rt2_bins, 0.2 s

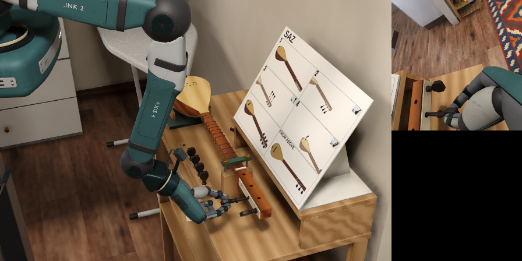R 506 -22 902, 83 46 -33, 15 -74 -66, 0, tips 15 37 124, 16 55 125, 7 45 62. Base. Camera 443 -1009 1770, 0 83 -56, 100 -2 -3

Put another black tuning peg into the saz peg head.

0 131 127 127 128 128 128 255 130 137 122 130 120 122 128 128 129 128 128 128
